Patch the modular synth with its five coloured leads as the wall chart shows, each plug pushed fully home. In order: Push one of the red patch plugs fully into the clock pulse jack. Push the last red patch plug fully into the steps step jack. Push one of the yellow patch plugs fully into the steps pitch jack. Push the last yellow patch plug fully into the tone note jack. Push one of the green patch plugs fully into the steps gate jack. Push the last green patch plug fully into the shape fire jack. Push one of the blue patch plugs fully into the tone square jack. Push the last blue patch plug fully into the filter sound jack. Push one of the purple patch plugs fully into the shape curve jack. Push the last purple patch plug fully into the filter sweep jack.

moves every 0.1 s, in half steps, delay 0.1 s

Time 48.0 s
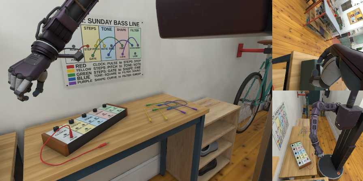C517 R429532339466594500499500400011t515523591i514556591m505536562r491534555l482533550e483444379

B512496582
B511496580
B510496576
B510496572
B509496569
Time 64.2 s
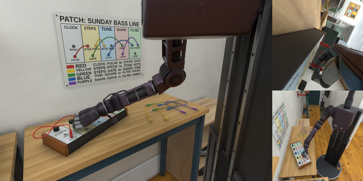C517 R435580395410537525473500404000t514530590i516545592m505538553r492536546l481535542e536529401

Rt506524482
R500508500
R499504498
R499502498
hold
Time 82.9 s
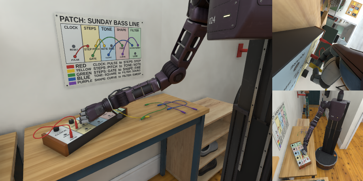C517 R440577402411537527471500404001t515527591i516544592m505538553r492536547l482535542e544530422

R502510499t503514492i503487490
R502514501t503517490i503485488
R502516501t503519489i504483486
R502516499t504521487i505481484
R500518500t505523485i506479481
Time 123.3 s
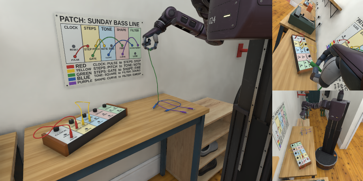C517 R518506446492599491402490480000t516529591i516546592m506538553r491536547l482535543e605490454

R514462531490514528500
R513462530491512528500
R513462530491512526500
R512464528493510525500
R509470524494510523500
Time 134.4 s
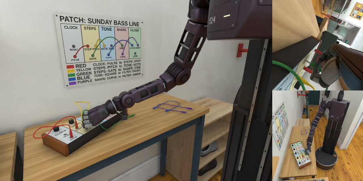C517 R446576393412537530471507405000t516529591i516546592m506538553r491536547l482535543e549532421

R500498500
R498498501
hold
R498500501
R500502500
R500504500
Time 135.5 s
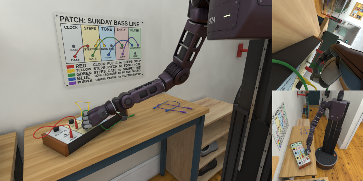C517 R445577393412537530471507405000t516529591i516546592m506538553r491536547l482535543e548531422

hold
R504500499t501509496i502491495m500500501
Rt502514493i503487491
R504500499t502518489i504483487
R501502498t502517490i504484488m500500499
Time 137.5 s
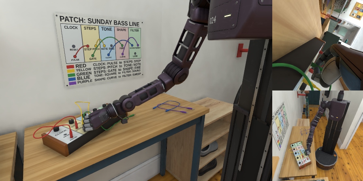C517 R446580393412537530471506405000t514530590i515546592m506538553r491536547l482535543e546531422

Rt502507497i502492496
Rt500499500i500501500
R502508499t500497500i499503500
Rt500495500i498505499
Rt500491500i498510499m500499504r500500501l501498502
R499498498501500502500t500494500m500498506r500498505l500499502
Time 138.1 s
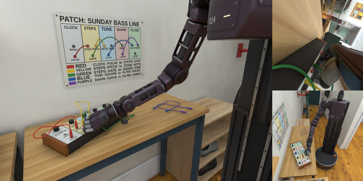C517 R446582394412538530471507405008t514525590i515552592m506537553r491536548l482535543e546531422

Rt500498500i499504500m500498506r500499504l500498504
R505498496m500500505
R517492493i500499500m499501504r500500502l500500502
R534486488499500498500l501500501
R562470486498502494500t501500500r500500502l501500501
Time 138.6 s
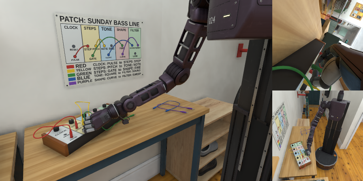C517 R449580392412537529471507405011t514523590i514556592m505536562r491534553l481533547e551532421

R586454493495506491500m500500501l501500501e613518473
R592442521494512485500r500500502l500500501e620510475
R586440550489518478500l500500501
R574454574486520475500l500500501
R569470584484522474500r500499501l500500501
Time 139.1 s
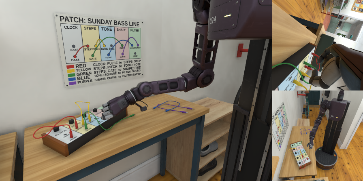C517 R471568400422553535462505408011t515523590i514556592m505536562r491534555l482533549e577533419

R565482591483522472500
R563488592483522472500e547472540
R560492591482520474500e541468546
R557496587480520475500
R548498578483518478500
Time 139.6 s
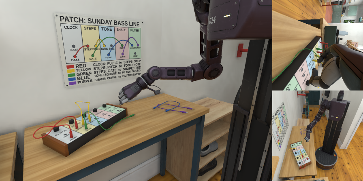C517 R486566421442572537448502415011t515523590i514556592m505536562r491534556l482533550e587527427

R540500563487514483500
R527500542490510488500
R516500525494506493500
R505500511
hold
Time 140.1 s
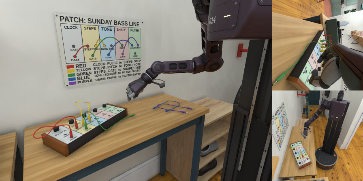C517 R495566434454582534440500420011t515523590i514556592m505536562r491534556l482533550e592519437

hold
R499500498
hold
R498504501502500501500t500505500i501495500
R495512506507498502500
R490524515515496508500i501495500
R485540527524492516500i500495500
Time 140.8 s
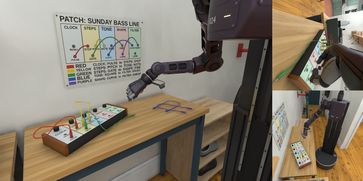C517 R494568436451579538441502419005t515527591i515552592m505536562r491534556l482533550e592520437

R482554532527490521500t500501500i500495500
R481562535529488521500t500496500i501495500
R482564530526490517500t500496500i501495500
R484562524519492513500t500499500i500498500
R491556513511496507500t501508497i501495496m500500499r500500499
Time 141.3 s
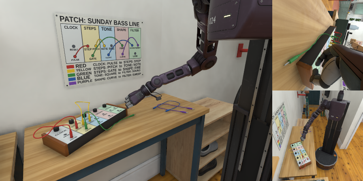C517 R489583444436561548447511416003t515525591i516545592m505536562r491534556l482533550e584517445

R496546507t500504500i500497499m500501500r501500500
R500536500t500505500
R501530498500500500500t499503501m500500501e461488522
R501524498t500504501e465490517
R500518500t500504500r499500500e474494510
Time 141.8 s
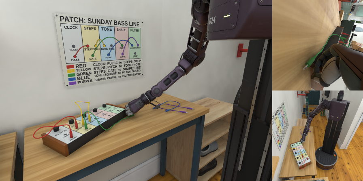C517 R489592445435558549448512416000t515531590i516542591m505537562r492534555l482533550e576515449

R501510496t500505500e488500501
R506504492t501507496i502493496m500500499r500500499e501502498
R515500487t503516489i504484488m500500497r500500498l501500498e517504493
R524500482t505523480i506478479r500500497
R531500476t505524479i506478478m500500497
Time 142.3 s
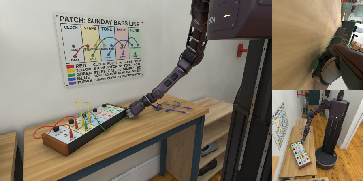C517 R491594444435559549448512416000t515534590i516542591m505536560r492533554l482533548e576515449

R537500470m500500497r500500498l501500498
R538498472t505524480r500500498
R534498475i506478478m500500497r500500498l500500498
R525498480r500500498l500500498
R518500484m500500497r500500498
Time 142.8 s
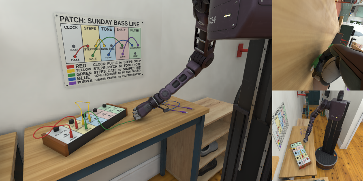C517 R500594438435559549448512416000t515535590i516542591m505537556r492533551l482533546e585517445

R510500491r500500498l500501498
Rm500500498r500501498
R499500498m500501498
Rl500501499
Rm500501499r500501499
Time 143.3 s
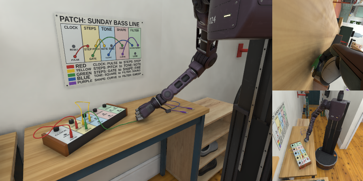C517 R502594437435559549448512416000t515535590i516542591m505537553r492534548l482534543e587517443

hold
hold
Rr499501499
R498498499
Rr500501499
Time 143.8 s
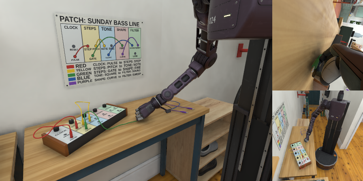C517 R501594437435559549448512416000t515535590i516542591m505538553r491535547l482535543e587517443

Rr500501500
hold
hold
R497490497
R496478499498498499500
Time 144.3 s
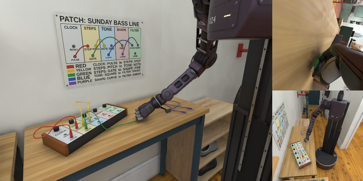C517 R501594437435559549448512416000t515535590i516542591m505538553r491536547l482535543e587517443

R495460497492494494500
R495446497486492488500e519478515
R497444497478488482500e504466536
R498450494475484478500t504520485i505482485e479448563
R496462493477484478500m500500501e462442568
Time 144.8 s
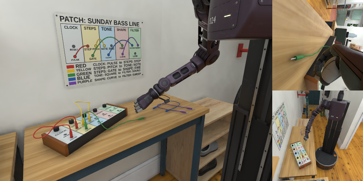C517 R501582436439572534456505410000t515535591i516542591m505538553r491536547l482535543e590510450

R496474493482488480500t503519485i504483485r500500501e465454550
R498484492488492487500l500500501e477476528
R498488492491494492500t504520484i505482484m500500501
Rt504521483i505481483
hold
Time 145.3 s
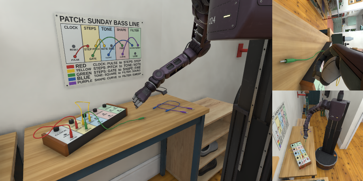C517 R501578435445581521463500407000t515535591i516542591m505538554r492536548l482535544e584503457

R499500498t504520484i505482484
hold
hold
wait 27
R499500496503504503500t504519485i505483485
R500496494505508511500t502510492i502492492m500500502r500500501l500500501
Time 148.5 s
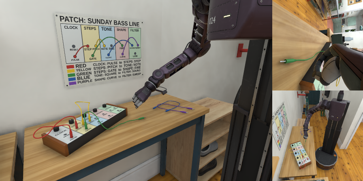C517 R501578435445580523462500407000t515535591i516542591m505538554r492536548l481535544e585503457

R500490487509508522500t500496498i499506498m500499506r500498505l501498504
R500486485512502528500t500488501i498514500m500498506r500497505l501497504
R501490489510482518500m500499506r500498505l501499505
R498492492504462505500t500491502r500500503l500500503
R494492493495452489500t500497500m500501502r500500502
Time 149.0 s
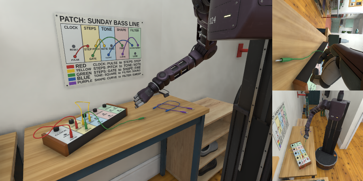C517 R501576433433570524467501406008t515525591i515555591m505536561r492533554l482533549e591506452

R493494496493454475500e438474544
R493496498496462464500
R493498498498468457500
R493498496500474452500
R493498496502478449500
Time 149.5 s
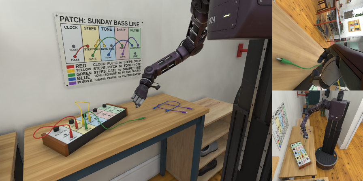C517 R500575431453588498503500400011t515523591i514556591m505537562r492533555l482533550e572500462

R493500498506480448500
R493502498506482448500
R493506496507482448500
R491508492510482449500e414524471
R491512492512480449500e406520465
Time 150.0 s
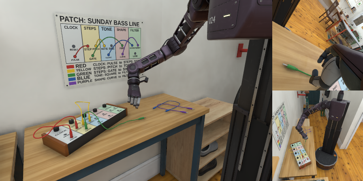C517 R500577431497600499519500402011t515523591i514556591m505537562r492533555l482533550e551503459

R493514490512480450500e399508461
R493516490510480457500e395492462
R493516492511482466500e396476464
R496518493512482469500e397474455
R498520494512482471500e401480442
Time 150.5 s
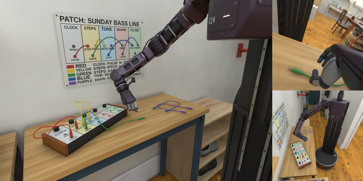C517 R499581429532594511535499406011t515523591i514556591m505537562r492533555l482533550e525500449

R497516497512484476500e416486433
R498510499509490483500e439492443
R500506500508494491500e464496463
R502504499
R502500499502498499500
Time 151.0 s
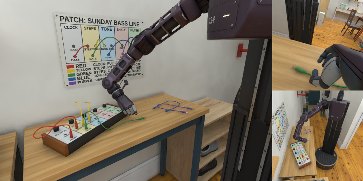C517 R498584430542588520543500410011t515523591i514556591m505537562r492533555l482533550e512498439

hold
hold
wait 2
R504500499
R506498498
R506498498
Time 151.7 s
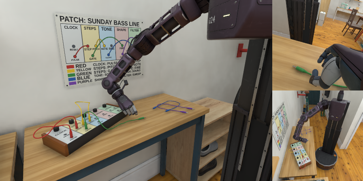C517 R499584430542588520543500410011t515523591i514556591m505537562r492533555l482533550e512498438

hold
hold
R511508503
R521518508
R533530513
R536538514
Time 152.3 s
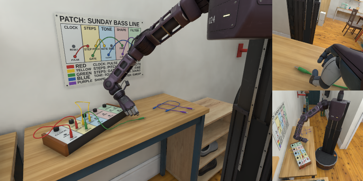C517 R501586431543588520543500410011t515523591i514556591m505537562r492533555l482533550e513499439

R533540513
R523536508
R514526504
R506516500500500500500
R502506499
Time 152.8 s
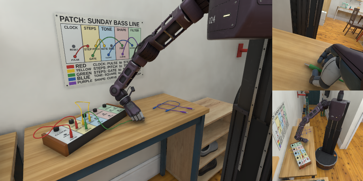C517 R508595434543588520543500410011t515523591i514556591m505537562r492533555l482533550e516507434

hold
hold
Rt499505500i500496500
hold
Ri500496500
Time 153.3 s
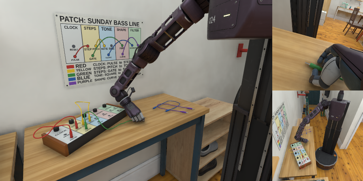C517 R507596434543588520543500410008t515525590i515554591m505537562r492533555l482533550e516508434

Ri500496500
Ri500496501
Ri500496501
Rt499496500i500496500
Ri500495500
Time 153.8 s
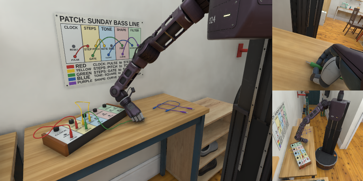C517 R508596433543588520543499410003t515527590i515548592m505537562r492533555l482533550e516508434

Rt500499500i500499500
Rt500505499i501497498m500500499r500500499l500500499
Rt501510497i502494496m500500497r500500498l500500498
Rt501511495i502491494r500500497l501500498
Ri501492495m500500497l501501498
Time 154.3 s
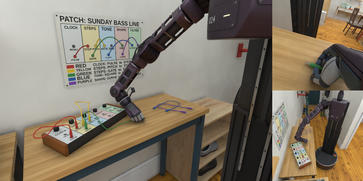C517 R508596434543588520543500410000t515528589i517546591m506537560r492533553l482533548e516508434

Rt501510496i501491495m500500497r500500498l501501498
Rt500508497i501492496r500500498l500500498
Rt500507498i501493497m500500497r500500498l500500498
Rt500508497i501492496r500500498l500500498
Rt501509496i502491495m500500498r500500498
Rt501510495m500500498r500501498l500501498
Rm500500498
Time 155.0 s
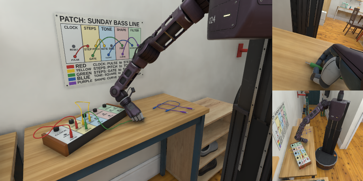C517 R508596434543588520543500410000t515529590i516546591m506537554r492534549l482534544e516508434

Rm500501498r500501499
hold
R502494499
R502488499r500501499l500501499
R502474499t501508496i502492495
R501460498t500505498i501495497
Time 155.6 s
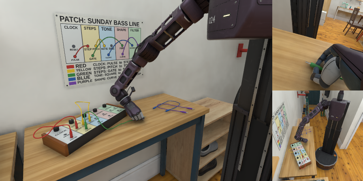C517 R508593434543588520543500410001t515529590i517546591m506538553r492535547l482535543e517505437

R501446498t500504499i500496498r499501499e499444552
R501440498t500505498
R501448498
R501462498t501506497i501495497
R502480499t501505498i501496498
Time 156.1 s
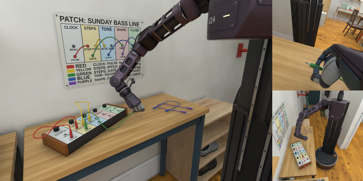C517 R508581434542588520543500410001t515528590i516546591m506538553r491536547l482536543e517493448

Rt501504498i500496498
hold
R501500498
hold
hold
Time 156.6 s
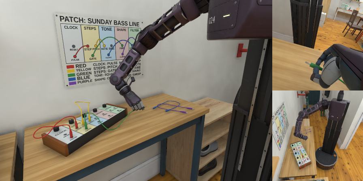C517 R508580434543588520543500410001t515528590i516546591m506538553r491536547l482536543e518492449

hold
R499500498
hold
R499498498
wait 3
R499486498499504504500
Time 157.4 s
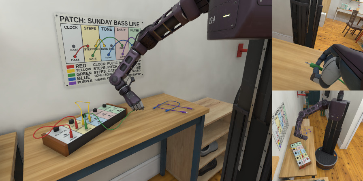C517 R507580434543588520543500410001t515528590i516546591m506538553r491536547l482536543e517492449

R495472497497510509500
R491448497493516519500
R486428496489522526500
R482416495489526533500t501505498
R477412494489530534500t501506497i501495497
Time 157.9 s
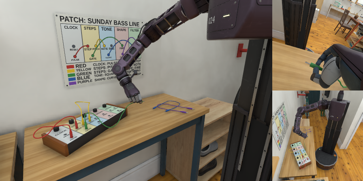C517 R504567433528595509529500404001t515528590i516546591m506538553r491536547l482536543e528480461

R473416493490530536500t500507497i501494497
R469420495492528538500t501508496i502493496
R465424496495526539500t501509495i502492495
R460428497495526539500t501510495i501491494
R453434497497526540500
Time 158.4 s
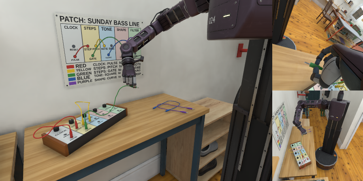C517 R494547432496600500505501400001t515529590i520546592m506538553r491536547l482536543e545467471

R449440496500524542500
R445446498500524542500t503510495i496492495
R441452497502522543500t504511494
R435462498505520544500i496492495
R429470498507518544500
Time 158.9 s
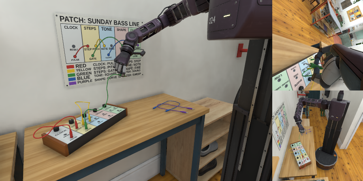C517 R478534432460591507484500401000t514529590i520545591m506538553r491536547l482536543e553463472

R420490499509516543500t504510494
R416508498509512543500
R420534497511508543500
R430556496513506544500
R455578490513504544500
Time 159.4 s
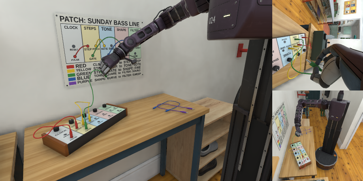C517 R457537433430570518475500403000t515529590i518546592m506538553r491536547l482536543e543469470

R479592485513504542500e459566475
R497606484511506538500e466580468
R509608483509504531500
R514598485508502521500
R513580488506502513500
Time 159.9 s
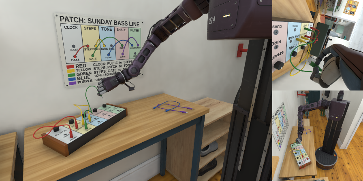C517 R455560430414545525472499404000t516529590i518546592m506538553r491536547l482536543e534487462

R510558491504502507500
R507536494503500503500t503509495i500492495
R505516496t502506497i499495497
Rt501504498i498496497
hold
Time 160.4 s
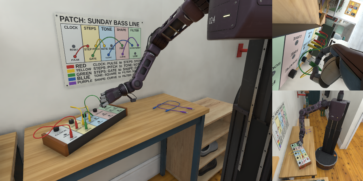C517 R456569429413541526472500404001t516529590i517546592m506538553r491536547l482536543e533494458

hold
Ri501497498
hold
R500500500
R500504500502500501500
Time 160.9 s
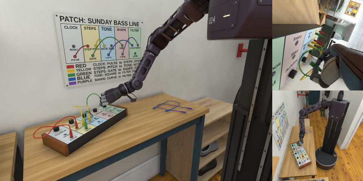C517 R456569429413541526471500404001t516529590i516546591m506538553r491536547l482536543e533494458

R498510501505500503500
R498516501509500503500
R497520503511500503500
R499516502509500502500
R498510501
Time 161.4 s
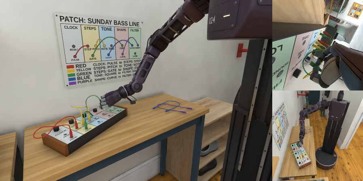C517 R455573430412537529472506404001t516529590i516546591m506538553r491536547l482536543e532497456

R500504500502500501500
hold
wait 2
R501500496
R500504494
R501508496
